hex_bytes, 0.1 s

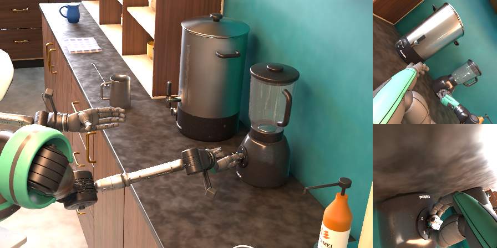R 216 926 1697, 87 -11 48, -27 71 65, 25, tips 14 30 124, 24 69 124, 7 71 125, -10 43 56, -22 42 51. L -191 857 1763, 82 -8 -57, -57 -1 -82, 96, tips 15 36 106, 21 -129 107, 4 -130 108, -13 -130 105, -30 -124 85. Camera 1011, 3 43 90, 100 -6 0

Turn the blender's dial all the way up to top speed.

800800800800800800E52800800800800800800800800800800800800800800800800800800800800800000800800800800800800800800800800800800800800800
